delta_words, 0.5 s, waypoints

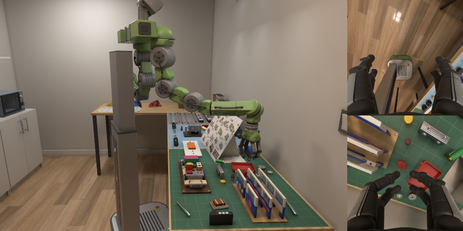R 389 487 1105, -1 100 0, -48 -1 88, 19, tips 18 -18 147, 18 17 147, -18 18 147, -18 -18 147. L -361 401 1971, 0 100 0, 91 0 41, 126, tips 18 74 147, 18 -74 147, -18 -74 147, -18 74 147. Base. Camera 1407, 0 24 97, 100 0 0

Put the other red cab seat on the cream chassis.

R right 5 down 81 near 1 ccw 2 tipright 1 close 1i500499500m500501500r500500500 L right 0 B500500500
